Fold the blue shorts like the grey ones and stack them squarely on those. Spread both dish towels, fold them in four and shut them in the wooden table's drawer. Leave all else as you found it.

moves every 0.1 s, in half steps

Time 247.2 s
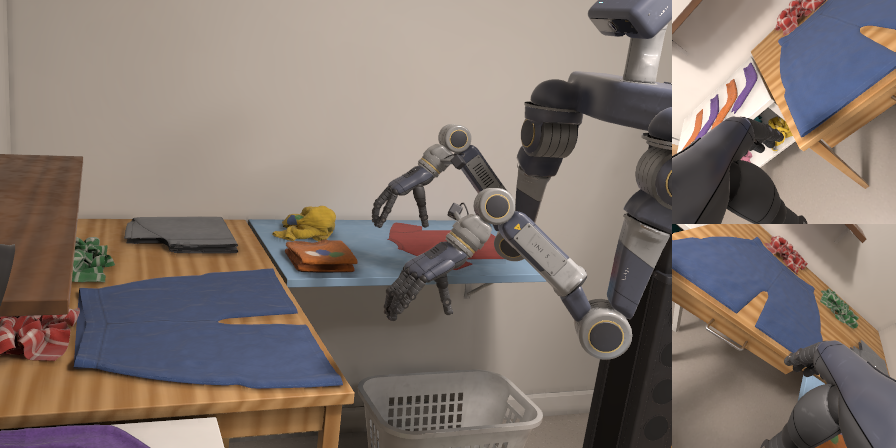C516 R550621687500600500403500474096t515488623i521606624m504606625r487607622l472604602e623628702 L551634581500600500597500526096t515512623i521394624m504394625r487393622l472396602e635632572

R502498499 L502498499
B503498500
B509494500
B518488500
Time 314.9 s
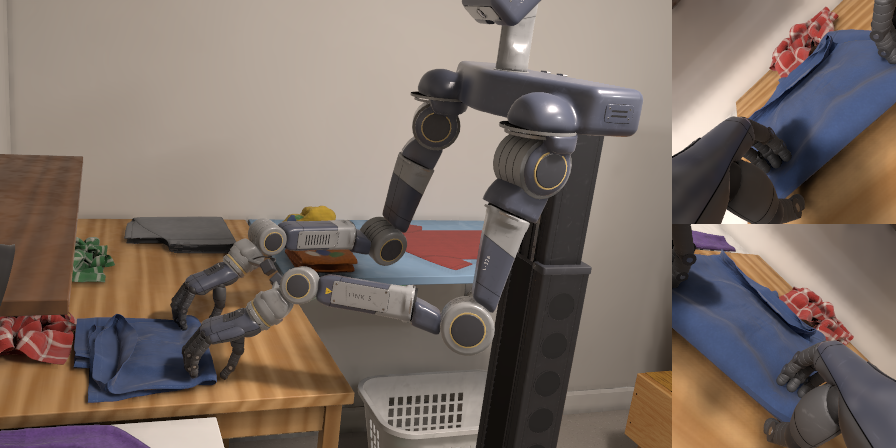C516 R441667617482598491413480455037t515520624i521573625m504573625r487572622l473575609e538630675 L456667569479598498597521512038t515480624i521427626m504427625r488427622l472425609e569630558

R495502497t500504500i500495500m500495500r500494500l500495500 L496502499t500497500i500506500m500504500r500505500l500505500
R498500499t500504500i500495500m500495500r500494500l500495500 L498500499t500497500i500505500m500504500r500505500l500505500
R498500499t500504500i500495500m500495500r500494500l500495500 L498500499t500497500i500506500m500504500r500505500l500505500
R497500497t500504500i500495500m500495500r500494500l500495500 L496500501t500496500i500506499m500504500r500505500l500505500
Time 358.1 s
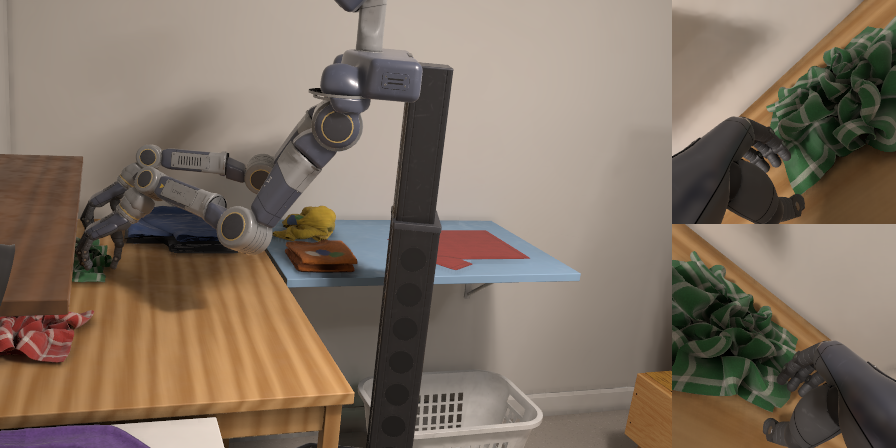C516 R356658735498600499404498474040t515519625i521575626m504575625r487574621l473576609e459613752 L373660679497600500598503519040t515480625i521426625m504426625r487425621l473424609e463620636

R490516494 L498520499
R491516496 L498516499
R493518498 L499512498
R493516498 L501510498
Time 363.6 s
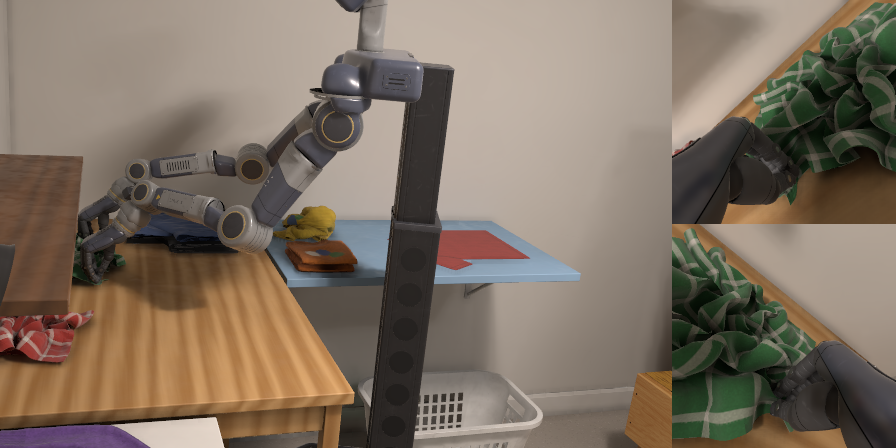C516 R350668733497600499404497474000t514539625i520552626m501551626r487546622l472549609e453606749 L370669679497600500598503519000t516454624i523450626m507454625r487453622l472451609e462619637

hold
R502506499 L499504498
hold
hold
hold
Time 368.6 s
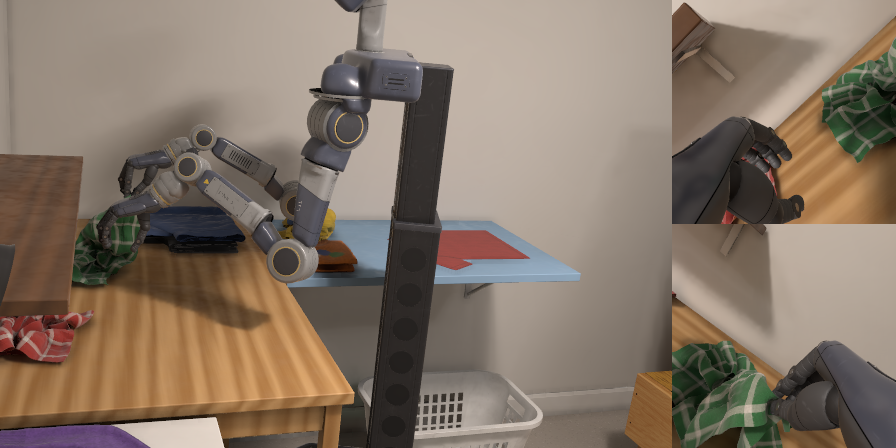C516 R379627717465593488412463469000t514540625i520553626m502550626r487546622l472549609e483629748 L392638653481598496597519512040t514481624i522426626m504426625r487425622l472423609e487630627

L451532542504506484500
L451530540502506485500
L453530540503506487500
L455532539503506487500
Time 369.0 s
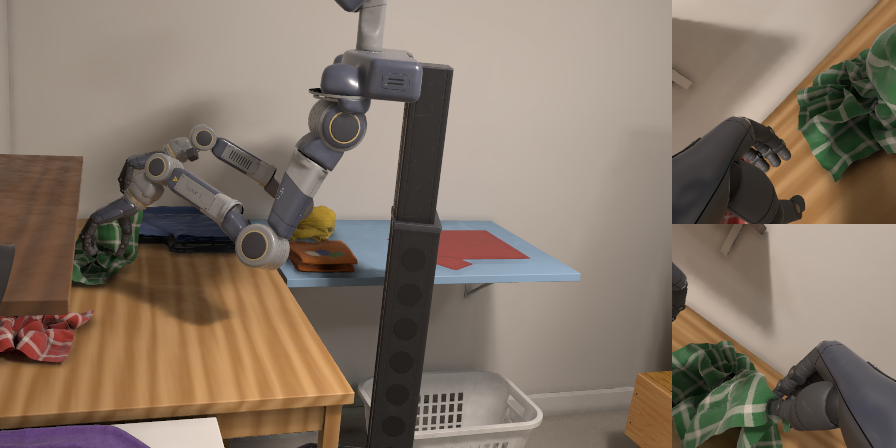C516 R379627717465593488412463469000t514540625i520553626m502550626r487546622l472549609e484629748 L380647664495600499600505507042t515482624i521425625m504425625r487424622l472423609e472624627

L465536532
L477540523
L484542517
L483542515
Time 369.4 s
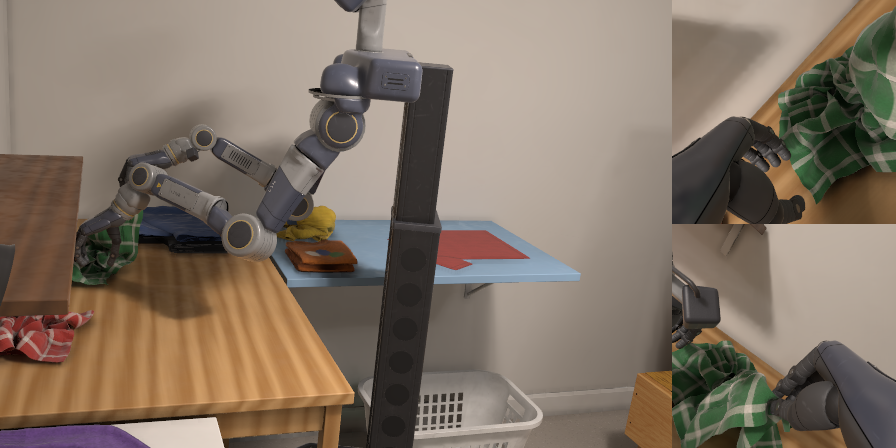C516 R379627717465593488412463469000t514540625i520553626m502550626r487546622l472549609e484629748 L373656669498600499600502506042t515482624i521425625m504425625r487424622l472423609e466621629

L482542517
L482540517
L491530511
L499518502
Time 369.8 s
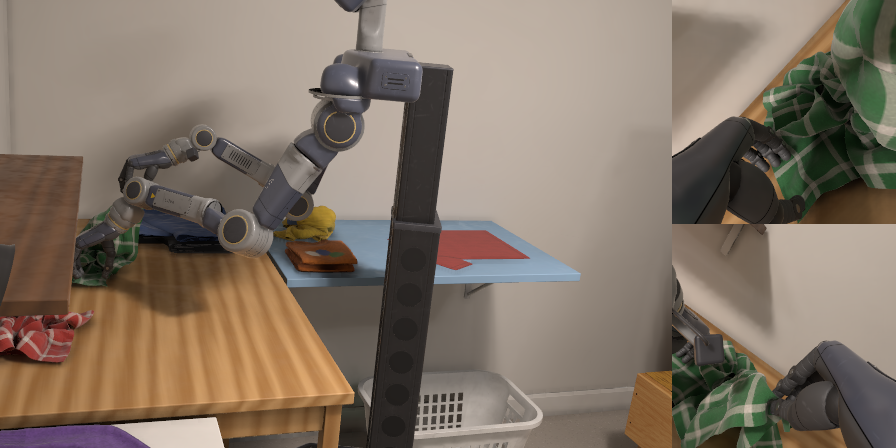C516 R379627717465593488412463469000t514540625i520553626m502550626r487546622l472549609e484629748 L369665673498600500600502506042t515482624i521425625m504425625r487424622l472423609e464620632

L504514499
L504514499
L502514499
L502512499
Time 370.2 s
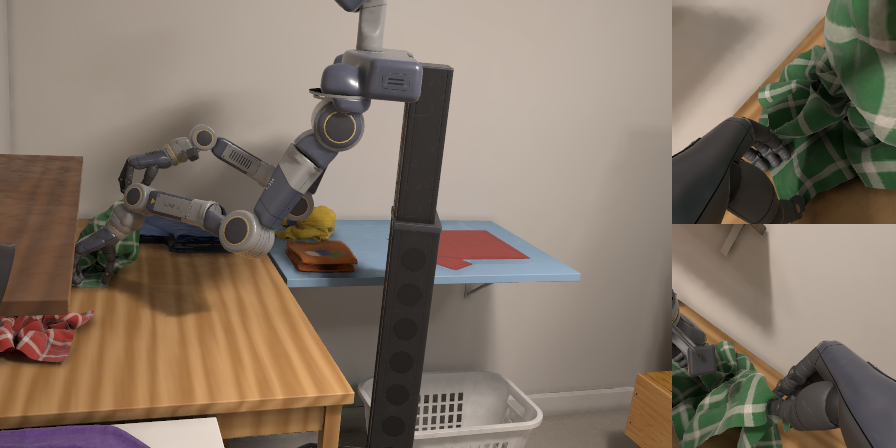C516 R379627717465593488412463469000t514540625i520553626m502550626r487546622l472549609e484629748 L369668673498600500600502506042t515482624i521425625m504425625r487424622l472423609e464620632

hold
L504504499
Lt500499501
hold
Lt500496500i500504500m500504500r500504500l500504500
L502506499t500495500m500505500r500505500l500505500
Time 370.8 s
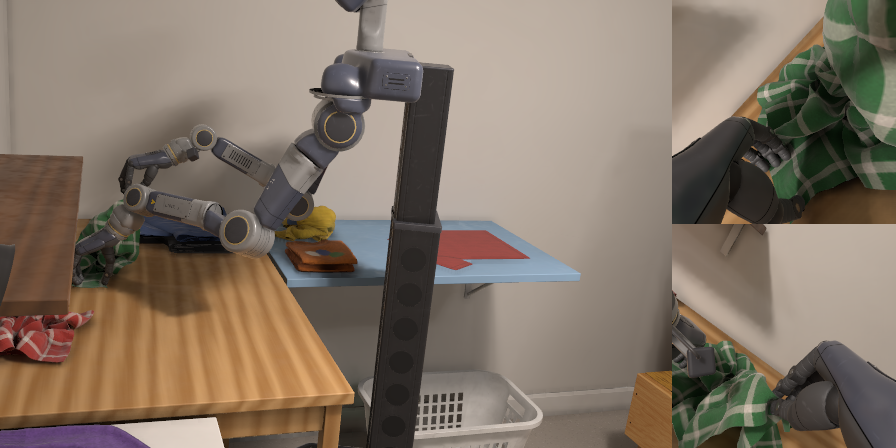C516 R379627717465593488412463469000t514540625i520553626m502550626r487546622l472549609e484629748 L369668673498600500600502506041t515482625i521426625m504426625r487425622l472423609e464620633

Lt500495500i500505500m500505500r500505500l501505500
L501506498500500500500t501495500i500505500m500505500r500505500l501505500
Lt501495500m500505500r500505500l500505500
Lt501495500i500505500m500505500r500505500l500505500
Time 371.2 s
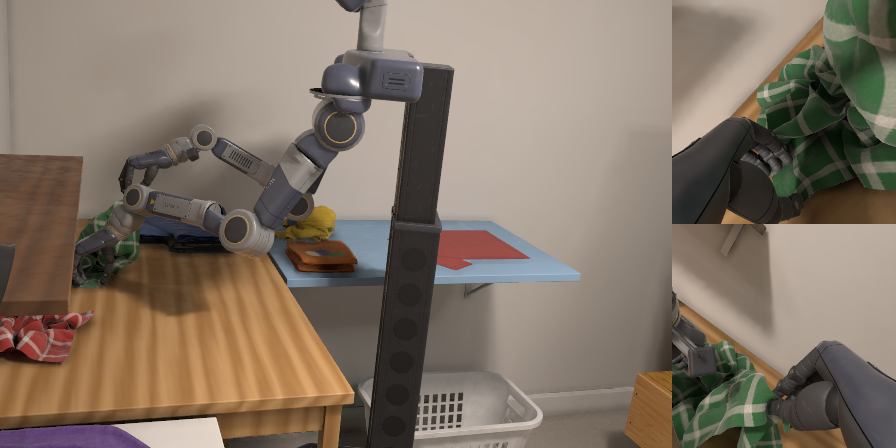C516 R379627717465593488412463469000t514540625i520553626m502550626r487546622l472549609e483629748 L369668673498600500600502505031t514479625i521432625m504432625r487432622l473430609e464620633

Lt501494500i500505500m500505500r500505500l500505500
Lt501494500i500505500m500505500r500505500l500505500
Lt501493500i500505500m500505500r500505500l500505500
Lt501493500i500505500m500505500r500505500l500505500
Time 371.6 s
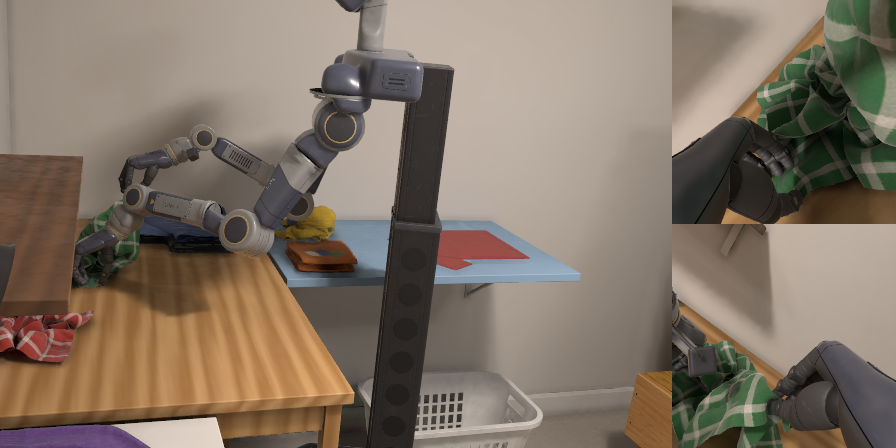C516 R379627717465593488412463469000t514540625i520553626m502550626r487546622l472549609e483629748 L369668673498600500600502505021t514475625i521438625m504439625r487438622l472437609e464620633

Lt501493500i500505500m500505500r500505500l500505500
Lt501493499i500505500m500505500r500505500l500505500
Lt501492499i500505500m500505500r500505500l500506500
Lt501493500i500505500m500505500r500506500l500506500
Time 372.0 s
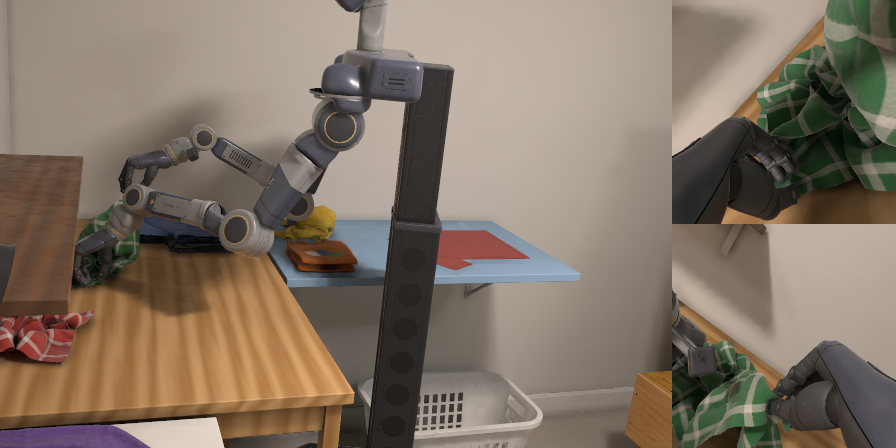C516 R379627717465593488412463469000t514540625i520553626m502550626r487546622l472549609e483629748 L369668673498600500600502505009t515468624i521444626m504445625r487444622l472443609e464620633

Li500506500m500505500r500506500l500506500
Lt500494500i500506500m500505500r500506500l501506500
Lt500492499i500507498m500506499r500505500
Lt501490497m501503498
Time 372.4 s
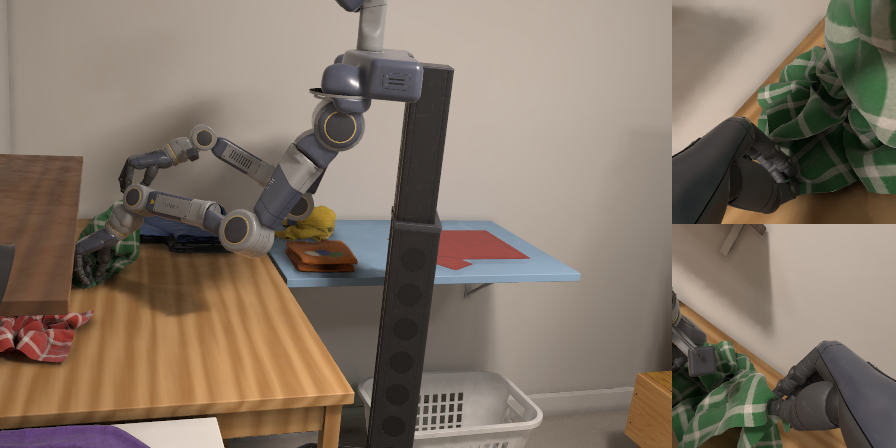C516 R379627717465593488412463469000t514540625i520553626m502550626r487546622l472549609e483629748 L369668673497600500600503505002t515466626i521449626m503449626r487451622l472451610e464620633

Lt502477492i499512496m501507497
Lt504466484i498518492m501510494
Lt504463482i497520491m501511494
hold
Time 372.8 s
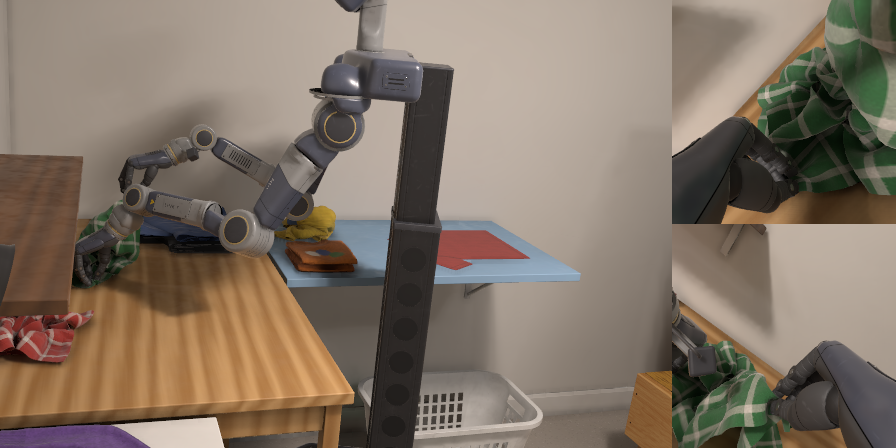C516 R379627717465593488412463469000t514540625i520553626m502550626r487546622l472549609e483629748 L369668673497600500600503505000t515464625i521450625m504449626r487453622l473451609e464620633

hold
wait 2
Lm500511494
hold
L504508499
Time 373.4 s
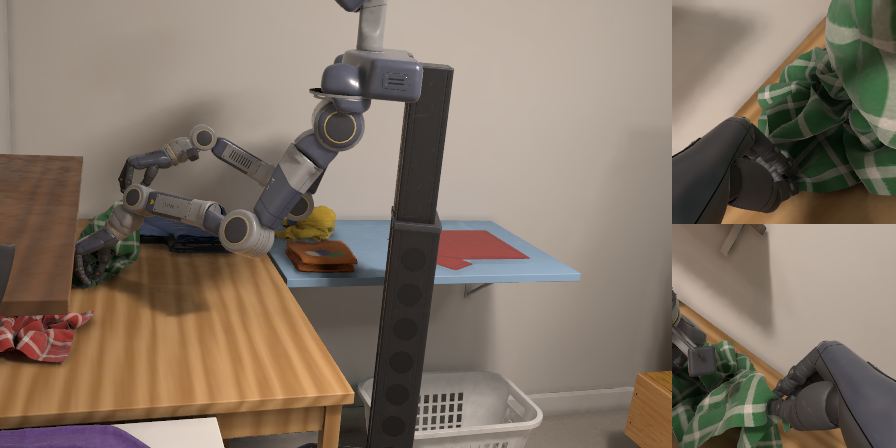C516 R379627717465593488412463469000t514540625i520553626m502550626r487546622l472549609e484629748 L369668673497600500600503505000t515464625i521450625m502449626r487453622l473451609e464620633

Lt505463482
L503506497
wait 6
L503506497
hold
hold
hold
L507496496501500502500
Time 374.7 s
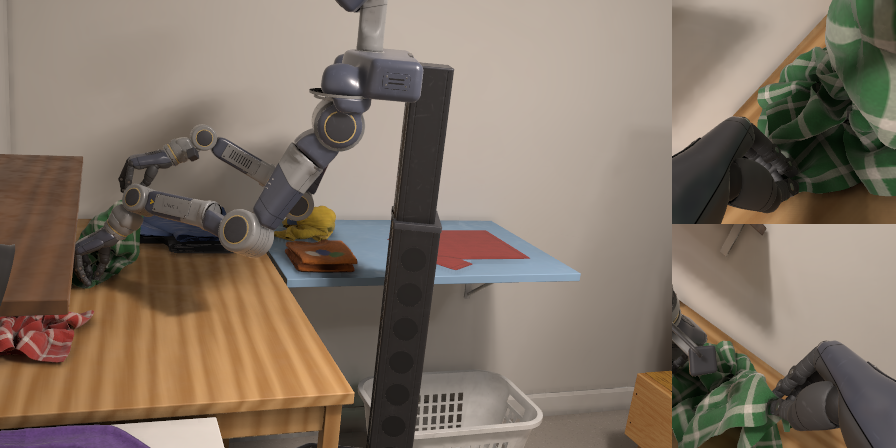C516 R379627717465593488412463469000t514540625i520553626m502550626r487546622l472549609e483629748 L369668673497600500600503505000t515464625i521450625m502450626r487453622l473451609e464620633

L512484492499498504500
L512474492500498506500
L514468496500498506500e508504490
L515470496500498506500
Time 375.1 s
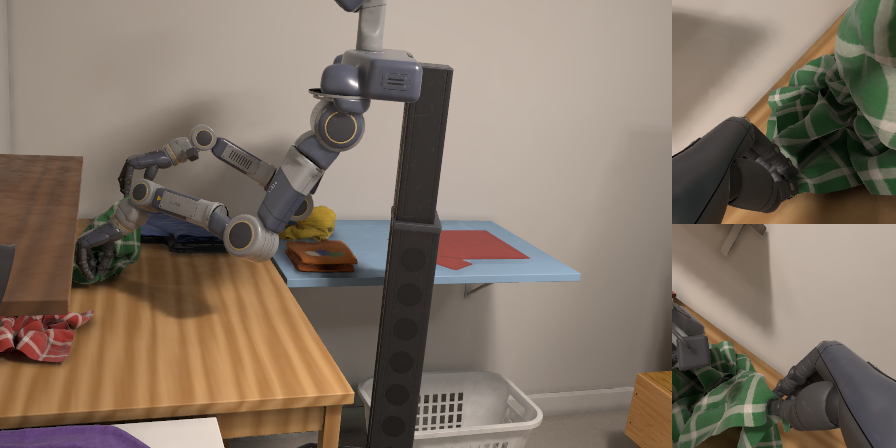C516 R379627717465593488412463469000t514540625i520553626m502550626r487546622l472549609e483629748 L371663671493600500600507507000t515464625i521450625m502450626r487453622l473451609e467622631

L514472496500498506500
L512472497500498506500
L511472495500498506500
L513472494500498506500
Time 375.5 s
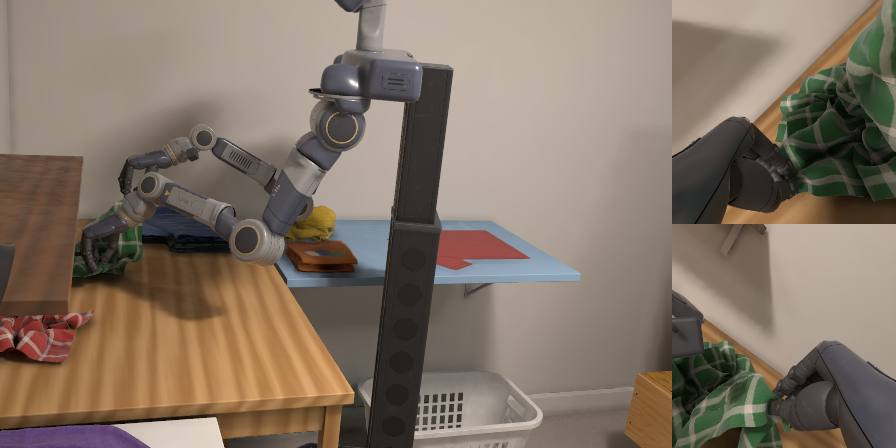C516 R379627717465593488412463469000t514540625i520553626m502550626r487546622l472549609e483629748 L373657670488599499599512508000t515464625i521450625m502450626r487453622l473451609e470624630

L514474496499498504500
L508484500499500502500
L504494499
hold
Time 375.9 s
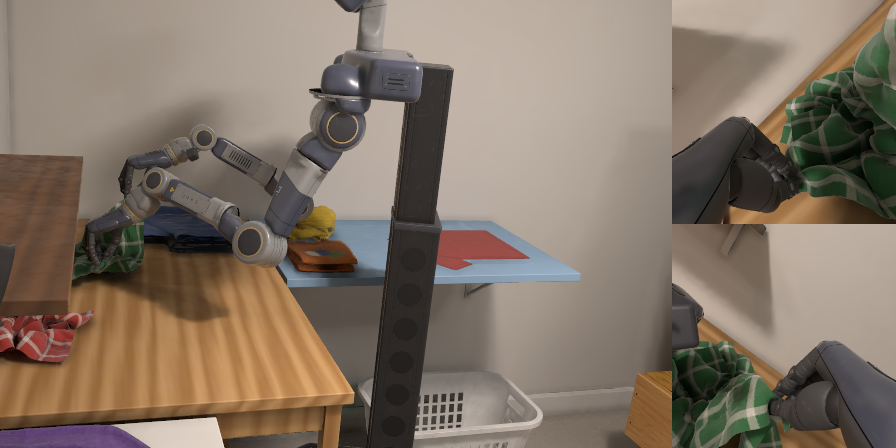C516 R379627717465593488412463469000t514540625i520553626m502550626r487546622l472549609e483629748 L374654670486599499599514508000t515464625i521450625m502450626r487453622l473451609e471624629

hold
hold
R504496499 L514484490499498504500
R504492499499502502500 L528468480500498508500
R504492499 L535462476501498510500
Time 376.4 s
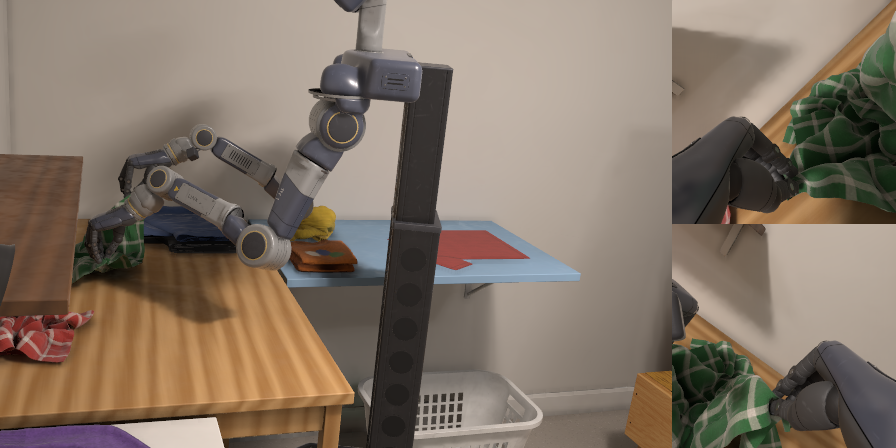C516 R379626717464593488412462470000t514540625i520553626m502550626r487546622l472549609e484629748 L377651668483599499598517509000t515464625i521450625m502450626r487453622l473451609e475626629

R502492499 L535464476498498509500
R502492501501502502500 L533466477498500509500
R502494501 L531464477498500509500
R502494499 L531464477498498509500
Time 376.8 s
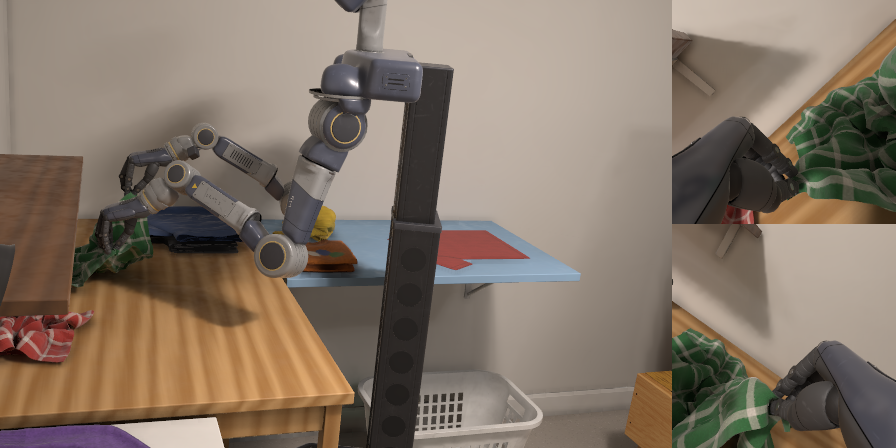C516 R379625717463592488412461471000t514540625i520553626m502550626r487546622l472549609e484629748 L383644663477597498597523510000t515464625i521450625m502450626r487453622l473451609e484630629

R502492499499500502500 L533464477498498509500
R502492499499502502500 L533466477498498509500
R502492501 L534466479498498509500
R502490499 L534464479500500508500
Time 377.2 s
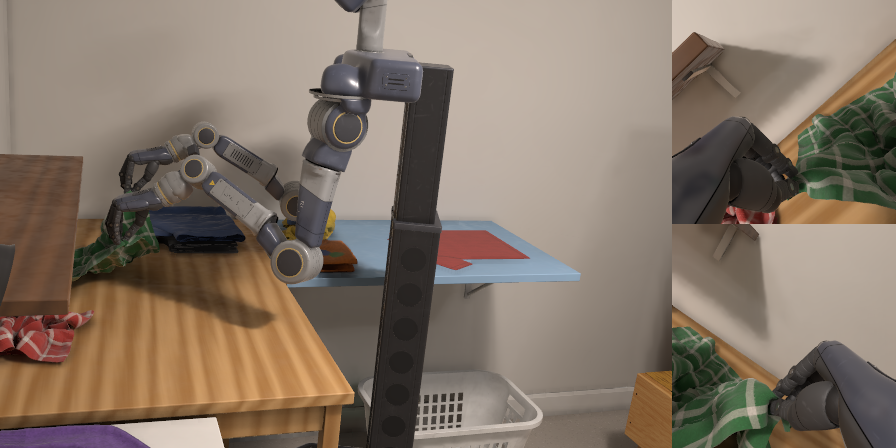C516 R379623716462592488413460472000t514540625i520553626m502550626r487546622l472549609e483629748 L390636658470595496595530511000t515464625i521450625m502450626r487453622l473451609e493632630

R502492499501502502500 L533464477500500508500
R502492499 L533466477498498509500
R504492499499502502500 L531466475498498509500
R508484500497504505500 L521462471499500511500
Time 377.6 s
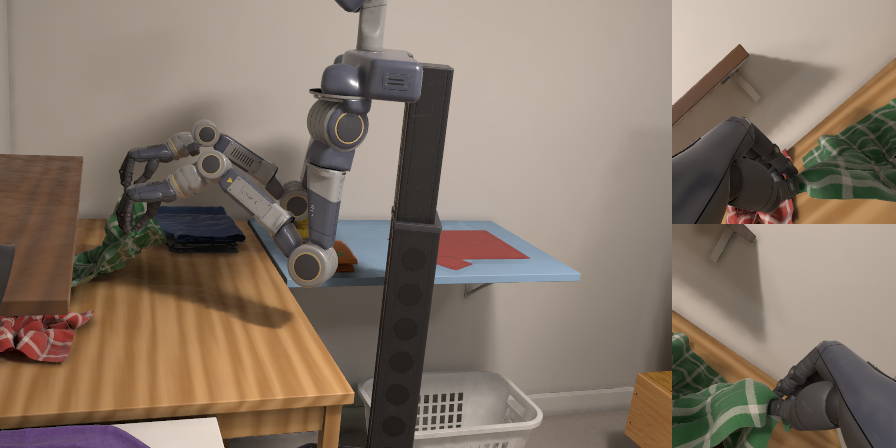C516 R379621716461591488413459473000t514540625i520553626m502550626r487546622l472549609e483629748 L397627652463593496592537511000t515464625i521450625m502450625r487453622l473451609e501633633

R512476499498506507500 L513462463499500511500
R514472496498506509500 L509462462499500511500
R514472496498506509500 L508460461499500511500
R512470497498506509500 L508460461499500511500
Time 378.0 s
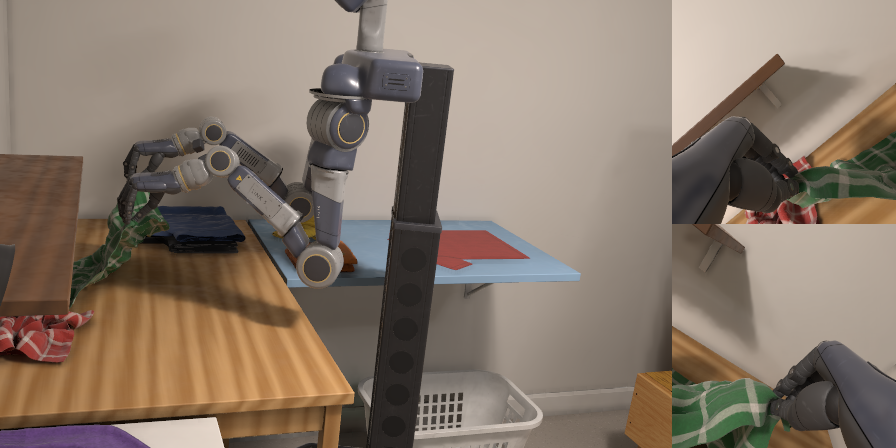C516 R381616716455589489414454478000t514540625i520553626m502550626r487546622l472549609e485629747 L399619644456589495589545511000t515464625i521450625m502450625r487453622l473451609e504634635

R512470497498506509500 L508460461497500511500
R514472496498506509500 L509462462497500511500
R512474497498506509500 L509464464499500511500
R508484500498504507500 L507476479500500508500
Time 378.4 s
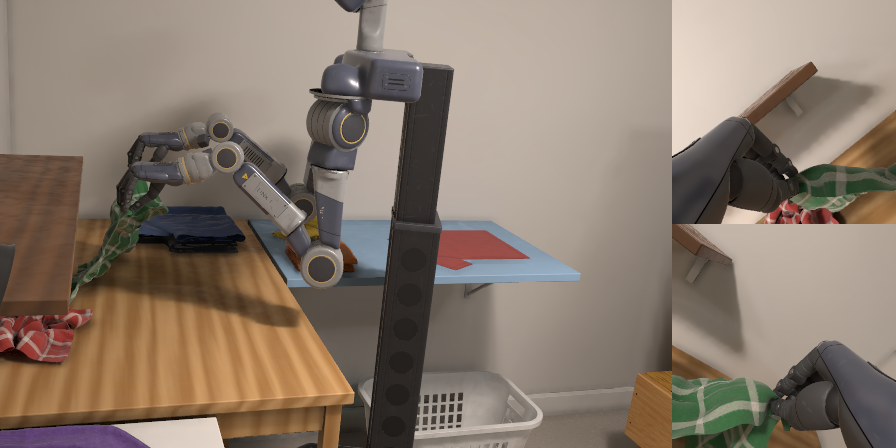C516 R383610715449585490416448483000t515540625i520553626m502550626r487546622l472549609e487630746 L400610635448585494585552510000t515464625i521450625m502450625r487453622l473451609e505634635

R504494501499502502500
hold
hold
L502500499
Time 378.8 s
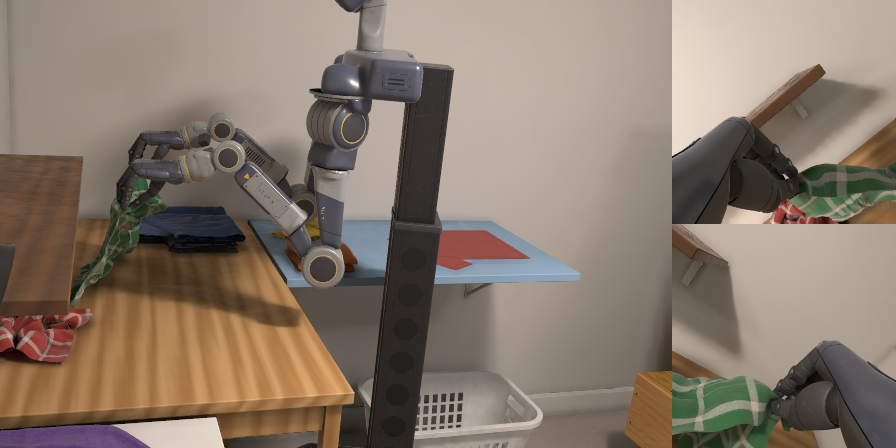C516 R383609715448585490417447484000t515540625i520553626m502550626r487546622l472549609e487630746 L400609634447585493584553510000t515464625i521450625m502450625r487453622l473451609e505634635

hold
B498500502
L502498501 B489502511
B475505524
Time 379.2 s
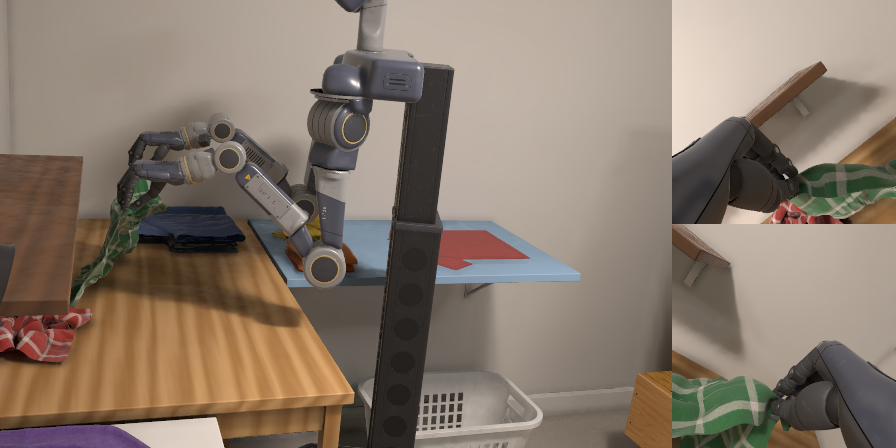C516 R384610713448585489417447483000t515540625i520553626m502550626r487546622l472549609e488630745 L401610632448585493584553511000t515464625i521450625m502450625r487453622l473451609e508634635

B461507537
B451508546
B445509553
B443510555
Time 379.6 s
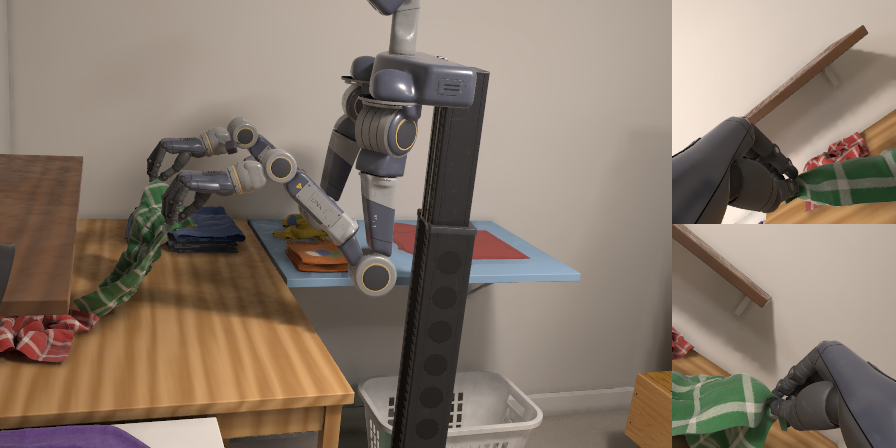C516 R404609689450585482420447471000t514540625i520553626m502550626r487546622l472549609e502630735 L433609612448584486581554523000t515464625i521450625m502450625r487453622l473451609e536634629

B445509553
B451508548
B460506539
B473504527
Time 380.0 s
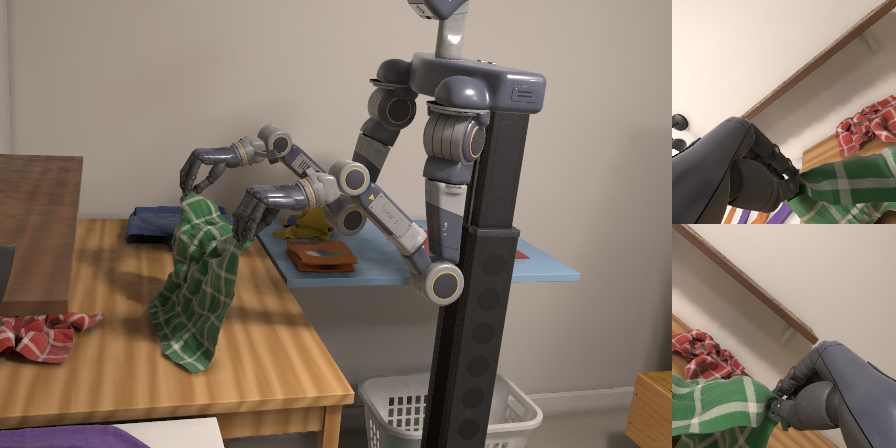C516 R426609668453585476425447461000t514541625i520552626m502550626r487546622l472549609e517630727 L464609595451584479578554534000t515464625i521450625m502450625r487453622l473451609e567634626

B487502513
hold
hold
hold
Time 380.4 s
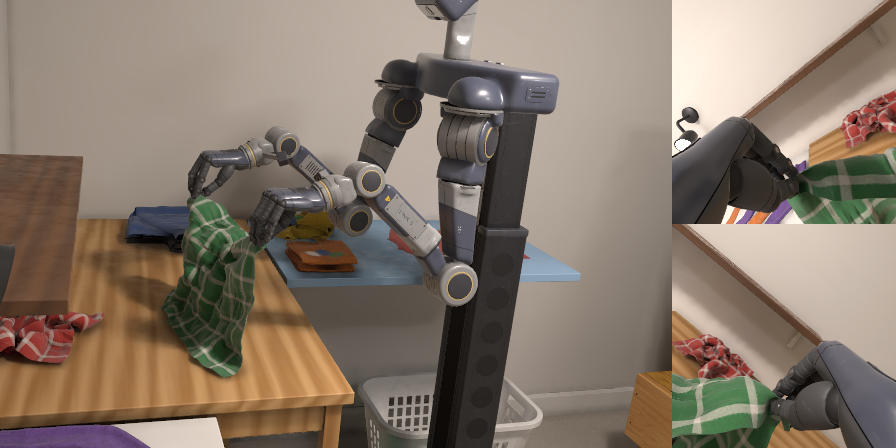C516 R431609664454585474426447458000t514541625i520552626m502550626r487546622l472549609e520630726 L473609593452584477576554536000t515464625i521450625m502450625r487453622l473451609e572634626

hold
hold
hold
hold
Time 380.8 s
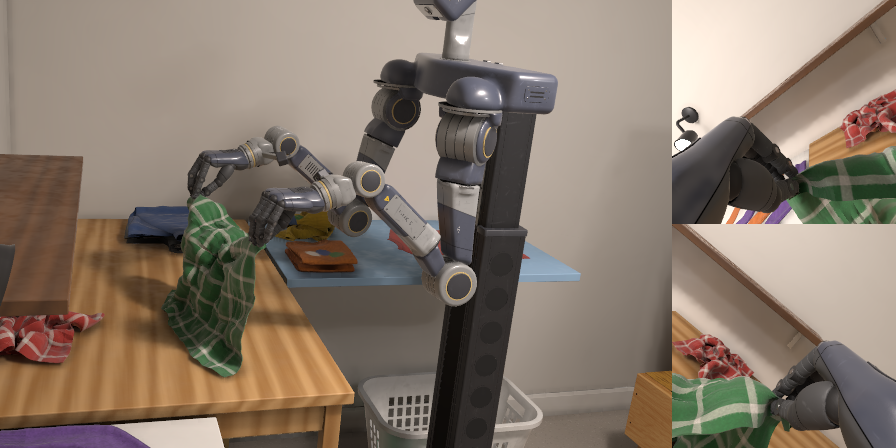C516 R431609664454585474426447458000t514541625i520552626m502550626r487546622l472549609e520630726 L472609592452585477576553536000t515464625i521450625m502450625r487453622l473451609e572634627

hold
hold
hold
hold
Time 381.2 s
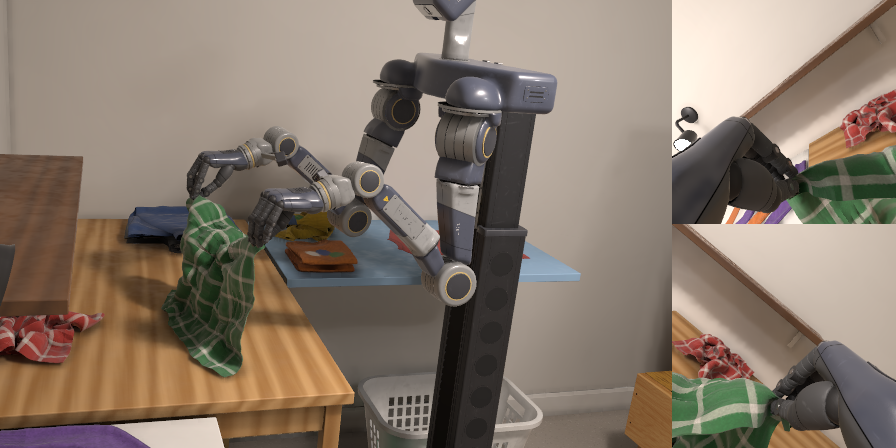C516 R431609664454585474426447458000t514541625i520552626m502550626r487546622l472549609e520630726 L472609592452585477576553536000t515464625i521450625m502450625r487453622l473451609e572634626

hold
hold
hold
R495486514500504500500 L489486499500502500500
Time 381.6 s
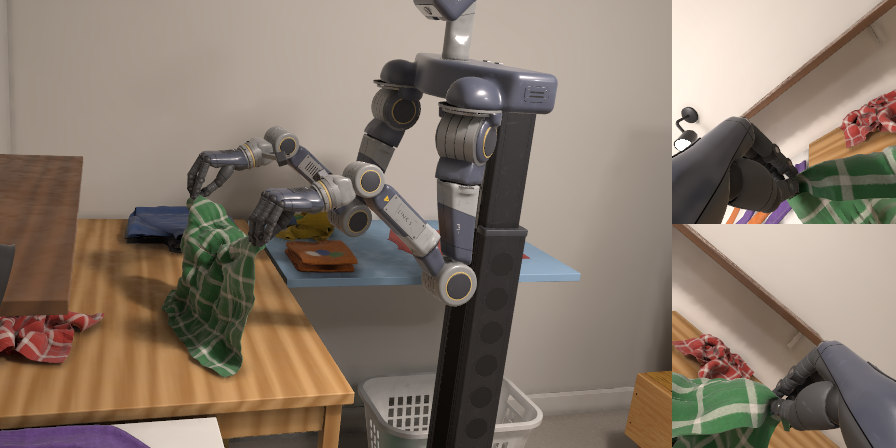C516 R431609664454585474426447458000t514541625i520552626m502550626r487546622l472549609e520630726 L472609592452585477577553536000t515464625i521450625m502450625r487453622l473451609e572634627

R488474526501506502500 L477474498500504500500
R485470529499508502500 L470470498499506502500
R485472529498508501500 L470470498499506502500
R486468531500508500500 L472470497501504502500
